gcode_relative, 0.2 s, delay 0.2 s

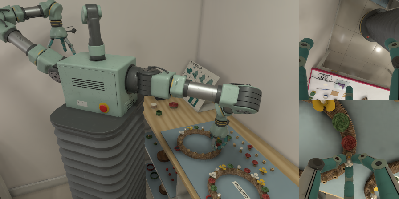R 250 -521 889, 0 1 -100, -79 -61 0, 14, tips 0 -15 146, 12 7 146, -13 7 146. L 264 398 1318, 0 0 -100, 0 -100 0, 142, tips 0 82 147, 71 -41 147, -71 -41 147. Base. Camera -695 -488 1657, 83 30 -48, 34 -94 -1

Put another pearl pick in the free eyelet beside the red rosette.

T1 G91 G1 X0.3 Y-0.1 Z-5.7 A0.0 B0.0 C0.0 S0.0
